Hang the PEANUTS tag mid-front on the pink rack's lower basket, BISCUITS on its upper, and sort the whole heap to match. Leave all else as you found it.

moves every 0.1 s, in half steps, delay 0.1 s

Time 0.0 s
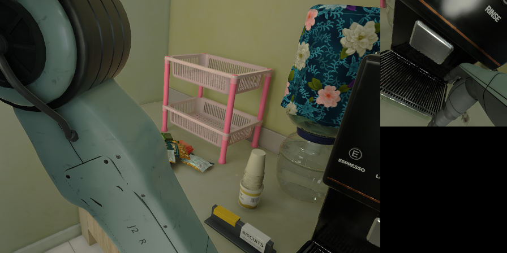C524 R612615318500600500581500559115t519487648i527625649m505626650r484626645e517601308

hold
R486500495500496498500
R463500485500492494500
R437500480498486490500
R415498479497480486500
R407500486499476484500
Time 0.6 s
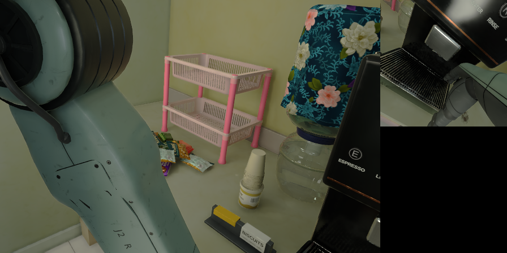C524 R600615314508600499574495567115t519487648i527625649m505626650r484626645e506606307

R410502496499472484500
R418502503497470486500
R422502509499470486500
R424502511501472486500
R424502511501472484500
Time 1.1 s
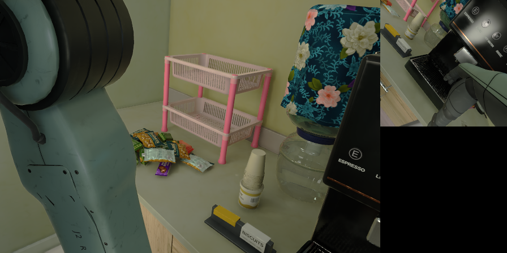C524 R579615314523597502554485583115t519487648i527625649m505626650r484626645e489611309

R434502509501476486500
R448502508502480492500
R470502505502486496500
R490502500
hold
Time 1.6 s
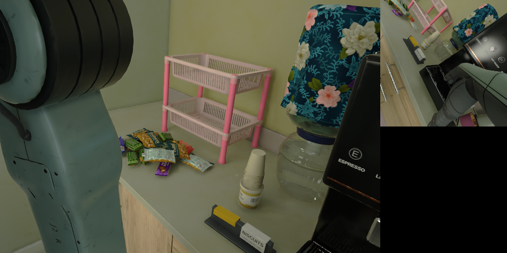C524 R566615316532594509537479591115t519487648i527625649m505626650r484626645e476613313

hold
hold
B500500501
B500500505
B500500510
B500500515
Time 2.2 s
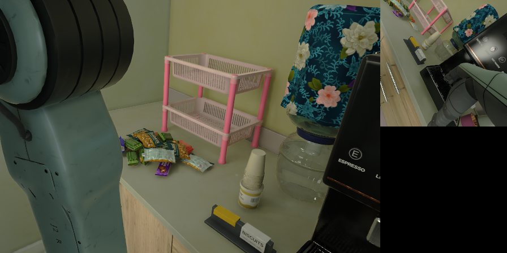C524 R566616317531595509536479591115t519487648i527625649m505626650r484626645e476613313

B500500520
R500498502 B500500525
B500500529
B500500533
B501500537
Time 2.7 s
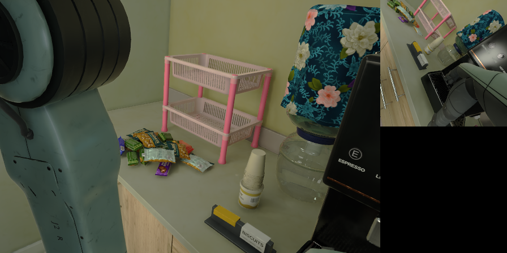C524 R565615326531595511529479594115t519487648i527625649m505626650r484626645e476613315

B501500541
R498500502 B500500545
B500500549
B500500552
R500500500 B500500555
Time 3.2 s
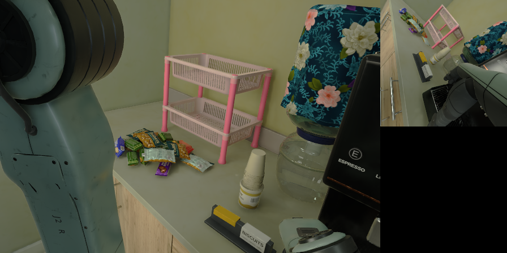C524 R560615345528595516513479597115t519487648i527625649m505626650r484626645e474613318

B500500558
B501500561
B501500563
B501500564
B500500566
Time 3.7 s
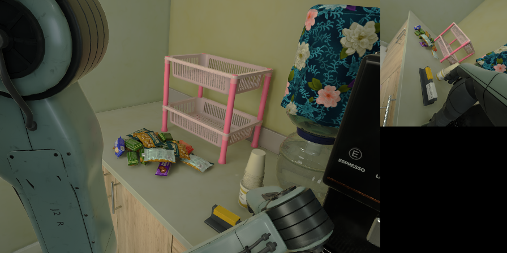C524 R546615371523595523488480597115t519487648i527625649m505626650r484626645e469613324

B500500568
B500500568
B501500568
B501500569
B500500570
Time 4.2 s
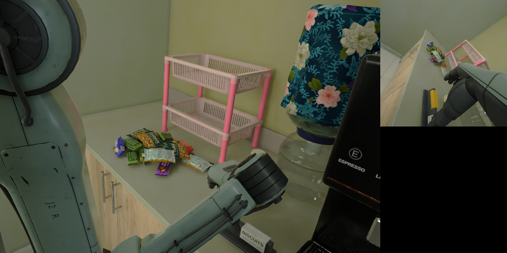C524 R525615393516595528463479591115t519487648i527625649m505626650r484626645e463613328

B500500569
B501500567
B501500567
B500500565
B500500563
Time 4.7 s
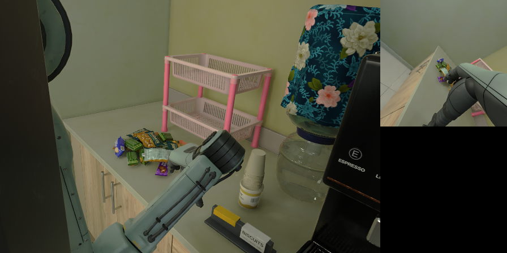C524 R502615409509595531442480579115t519487648i527625649m505626650r484626645e458613330

B500500561
B500500559
B501500557
B501500553
B500500550
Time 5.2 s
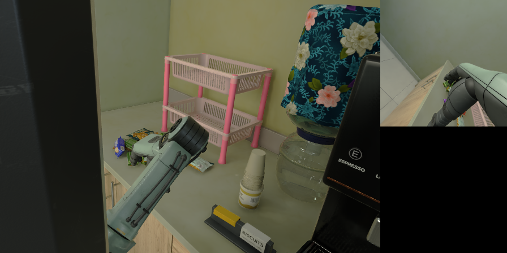C524 R477615417502595533425479563115t519487648i527625649m505626650r484626645e452613331

B500500546
B500500543
B500500539
B500500535
B501500530
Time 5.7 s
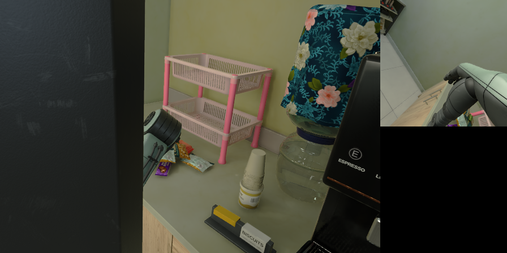C524 R455615420495595532415480548115t519487648i527625649m505626650r484626645e447613331

B501500526
B500500521
R502500500 B500500517
B500500512
B500500507
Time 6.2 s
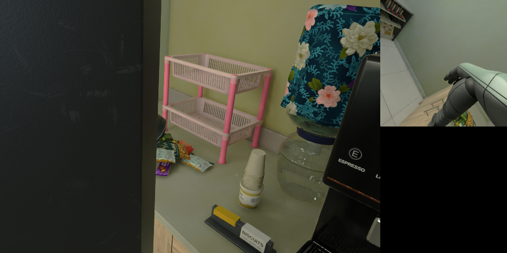C524 R446615420493595532411480541115t519487648i527625649m505626650r484626645e445613330

hold
B504500500
B509500500
B516500500
B522500500
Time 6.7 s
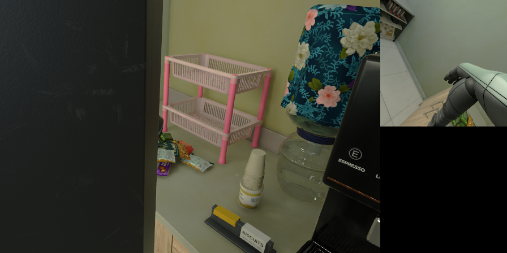C524 R443615421492594532411479540115t519487648i527625649m505626650r484626645e444613332

B528500500
B533500500
B538500500
B543500500
B548500500
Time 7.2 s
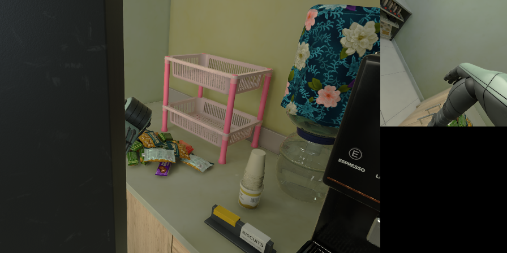C524 R434615435492594532411479540115t519487648i527625649m505626650r484626645e435613345

B552500500
B555500500
B557500500
B560500500
B562500500
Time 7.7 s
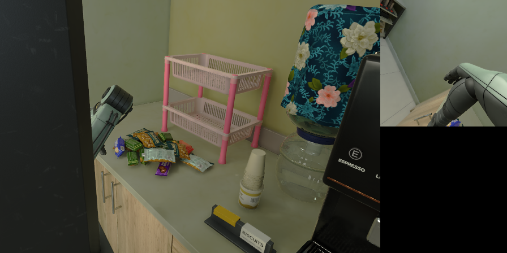C524 R417615460492595532411479540115t519487648i527625649m505626650r484626645e418613370

B563500500
B563500501
B563500501
B562500500
B561500500
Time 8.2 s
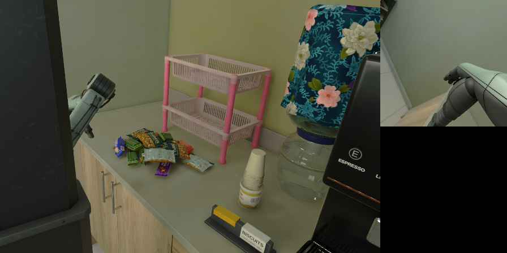C524 R398615489492595532410479539115t519487648i527625649m505626650r484626645e399613399

B559500500
B557500500
B554500500
B550500500
B545500500
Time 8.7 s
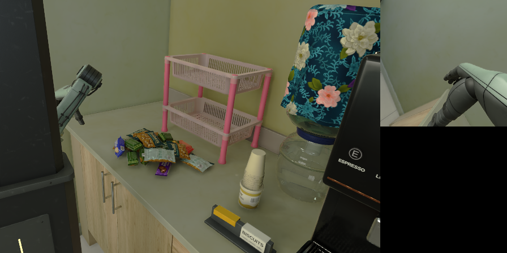C524 R379616516492595532410480540115t519487648i527625649m505626650r484626645e380613426

B541500500
B536500500
B530500500
B525500500
B519500500
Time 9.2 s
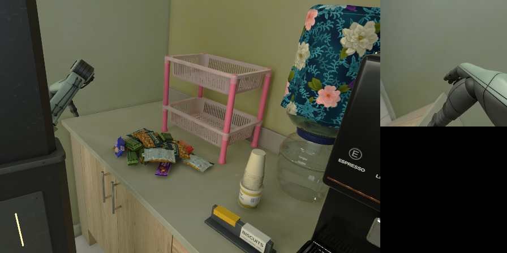C524 R367616534492595531410480540115t519487648i527625649m505626650r484626645e368613444

B513500500
B507500500
B502500499
B500500495
B499500488
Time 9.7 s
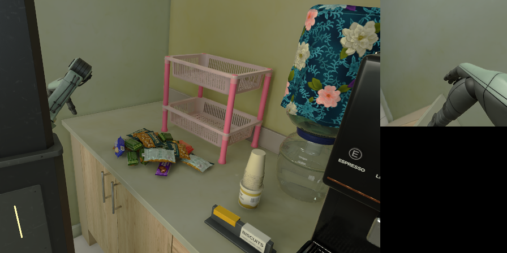C524 R363616539492595532410480540115t519487648i527625649m505626650r484626645e365613449

B500500482
B500500476
B500500471
R502500500 B500500466
B501500461
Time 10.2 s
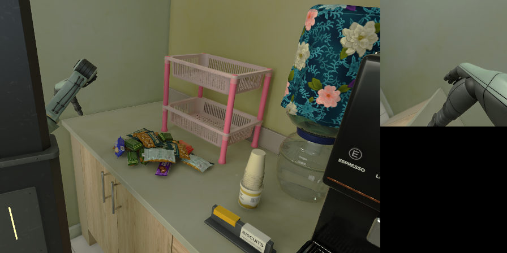C524 R372615539495595532414479546115t519487648i527625649m505626650r484626645e367613450

B501500455
B500500451
B500500448
B500500445
B501500441
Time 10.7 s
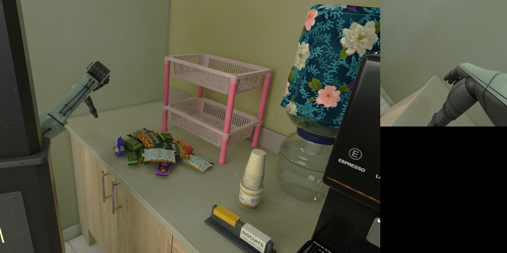C524 R393615538500595533423479561115t519487648i527625649m505626650r484626645e371613450

B501500438
B501500436
R502500500 B500500434
B500500433
B500500433
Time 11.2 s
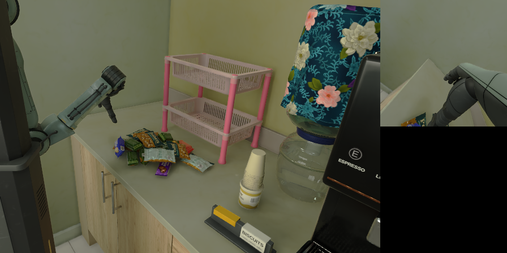C524 R419615530508595531440479577115t519487648i527625649m505626650r484626645e377613450

B501500432
B501500432
R498500502500502500500 B501500434
B500500435
B500500437
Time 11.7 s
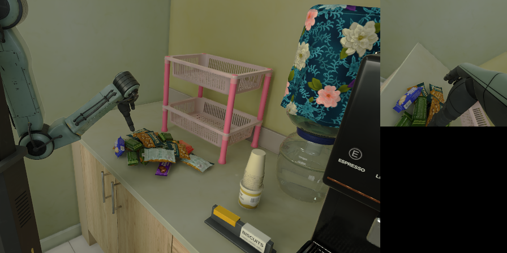C524 R445615514516595528463479591115t519487648i527625649m505626650r484626645e383613448

R500500498 B500500440
B501500443
B501500446
B501500450
B500500454
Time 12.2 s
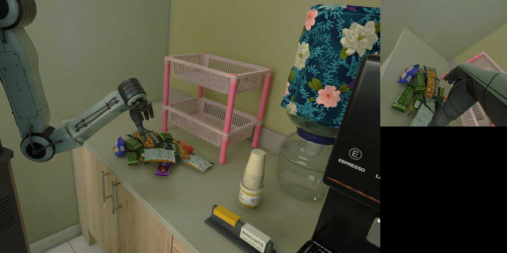C524 R463615495522595524485479597115t519487648i527625649m505626650r484626645e388613445

B500500459
B500500464
B500500469
R500500502 B500500474
R498500502 B500500480
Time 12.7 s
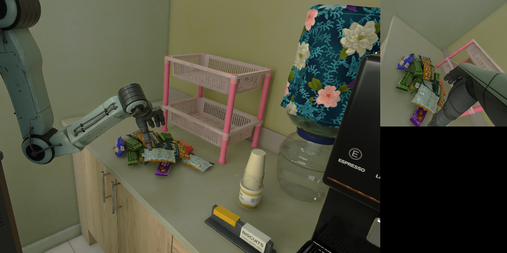C524 R473615480526595520500479598115t519487648i527625649m505626650r484626645e391613442

B500500486
R498500502500498500500 B500500492
hold
hold
hold
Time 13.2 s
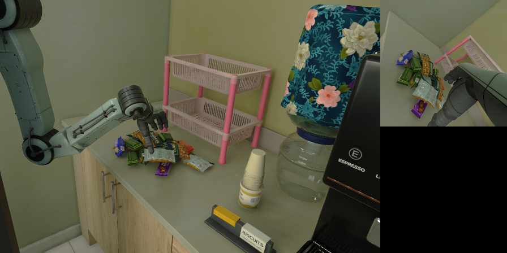C524 R475616475526595519504479598115t519487648i527625649m505626650r484626645e392613442

Ri499500500m500497500
Ri497500500m500477497r500485501
Ri495500500m501444479r500454492
Ri494500499m502436451r502429461
Rm502457447r503443442
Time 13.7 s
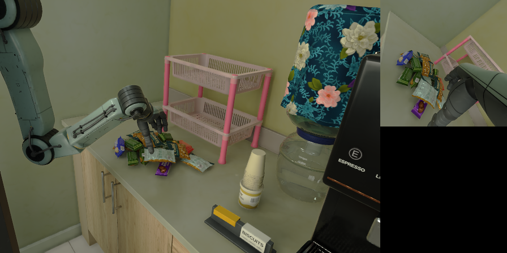C524 R475616476526595519504479598089t519487648i522623649m506568626r484574633e392613442

Rm502485465r503474451
Rm501497487r501495476
Rm500499496r500499492
Rt500501500i499501500r500500494
R504502496500506502500t500504501i499497500m500500499
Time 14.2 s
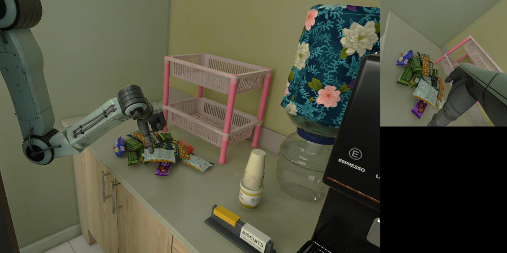C524 R475616476526595519504479598080t520487648i520620650m508552590r486548583e392613442

R510502492500516502500t500507501i500494500
R515504485498526504500t500509501i500491500
R519506483498532506500t500510501i500491500
R521506481498534506500t500510500i500490500
R521506481498536506500t500511500i500490500
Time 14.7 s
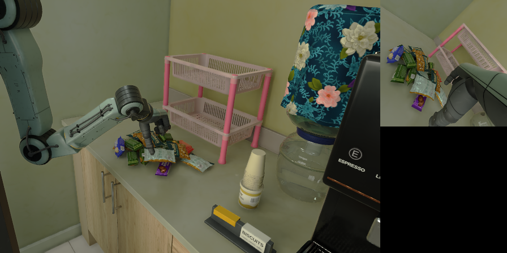C524 R479617472526596513525481595062t520499649i520609650m508553590r487548580e390613442

R521506481498536504500t500510500i500496500
R521506481498536504500t500509500i500496500
R521506481500536506500t500503500i500497500
R521506481502536506500t500502500
R521506481500536504500
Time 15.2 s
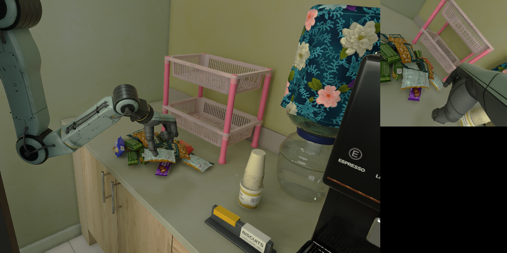C524 R485619466522597504557483580045t520512649i520600650m508553590r487548580e387613442

R521506481500536504500t500505500i500495500m500500498r500501498
R521506481502536506500t499500500i500499500m500500499r500501500
R523506481502536506500t499500500i500501500m500500501r500500501
R523506481502534504500m500500501
R521506481502534504500
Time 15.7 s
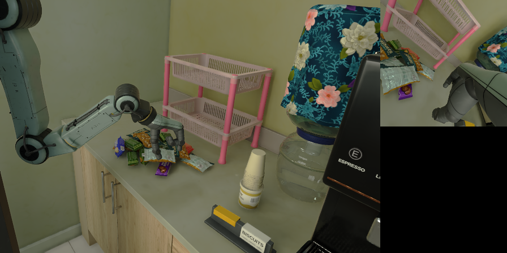C524 R491620461517599499582486555043t519513649i520598650m508552589r487549580e386613442

R521506479502536504500
R521506479504536504500
R521506481504536504500
R523506481504536502500
R523506479504534502500
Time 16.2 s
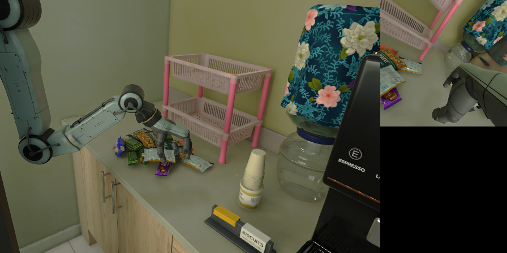C524 R497622455512599498597489523043t519513649i520599650m508553590r487548580e388613443

R521506479504534504500
R521506479504536504500
R521506481504536502500
R521506481504536500500
R521508479506536500500
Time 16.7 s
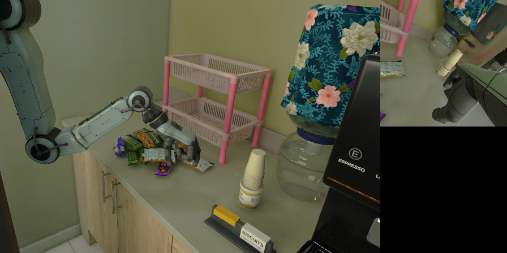C524 R503624449509600499599491488043t519513649i520599650m508553590r487548580e393613443

R521506479506534502500
R521506479506534502500
R521506479504536500500
R521506479504536500500
R519506479506536500500
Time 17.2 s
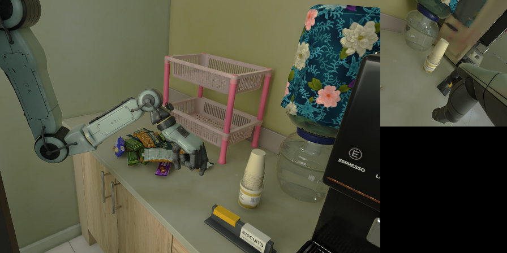C524 R509626444508600503589494455043t519513649i520599650m508553590r487548580e399612444

R519506479506536498500
R519506479504534498500
R521506479504534498500
R521506481506536498500
R519506481506536498500
